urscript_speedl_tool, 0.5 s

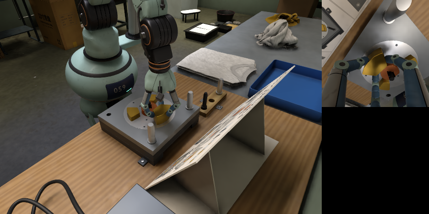R -10 431 525, 0 100 0, -86 0 50, 44, tips 0 -26 145, 27 16 146, -27 16 146. Base. Camera 533, -2 62 78, 100 3 0

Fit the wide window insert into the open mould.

speedl(in_tool([0.000, 0.000, 0.008, 0.00, 0.00, 0.00]), a=5)
rq_move(203)
set_thumb([0.000, 0.000, 0.000])
set_index([0.000, 0.000, 0.000])
set_middle([0.000, 0.000, 0.000])
set_base([0.000, 0.000, 0.000])
